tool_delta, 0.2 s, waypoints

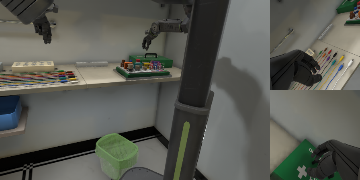R 91 160 1342, -7 99 10, -40 -12 91, 26, tips 12 20 104, 20 59 106, 5 59 105, -8 34 55, -18 33 50. L -384 94 796, 0 100 0, 22 0 -98, 9, tips 13 -28 104, 20 -50 105, 5 -50 105, -8 -34 55, -18 -33 50. Base. Camera 1107, 2 35 94, 100 -7 0

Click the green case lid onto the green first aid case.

R444537496501500500501t500500500i500500500m500500500r500500499l501500499 L500501500500500500501t500500500i500500500m499499500l501500499 B500500500
